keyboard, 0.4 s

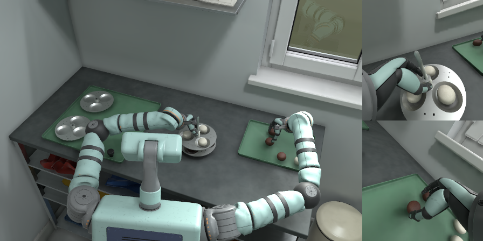R 385 1096 1082, -30 95 0, -1 0 100, 36, tips 13 6 105, 13 73 106, 6 36 62. L 61 1060 1070, 47 88 -6, -12 0 -99, 9, tips 14 -24 104, 13 -53 106, 6 -38 53. Base. Camera 1155, 0 68 73, 100 0 0

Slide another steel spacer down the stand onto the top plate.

L> r1 thumb 1 11 2 index -2 -12 3
